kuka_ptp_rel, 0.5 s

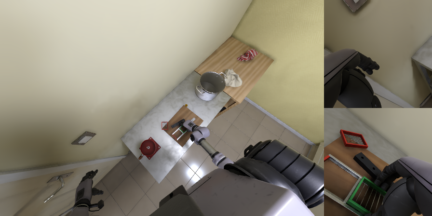R joints -27 8 87 26 -21 -24, 258 -303 33, 4 1 -100, 99 16 4, 53, tips 15 12 124, 24 81 126, 5 81 125, -12 43 56, -28 40 51. L joints -55 48 131 -3 -40 51, 255 371 280, 0 0 -100, -100 0 0, 96, tips 15 12 123, 26 -105 124, 5 -106 125, -16 -106 122, -40 -102 103. Torso joints 778. Base. Head -32 69. Camera 207 -29 1005, 31 -19 -93, -53 -85 0

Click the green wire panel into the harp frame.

R: GRIP(62.3)
R: SET_thumb({thumb_x -0.9, thumb_y -11.5, thumb_z 0.0})
R: SET_index({index_x 0.2, index_y 7.7, index_z 0.0})
R: SET_middle({middle_x 0.0, middle_y 7.7, middle_z 0.2})
R: SET_little({little_x -0.1, little_y -1.5, little_z -0.1})
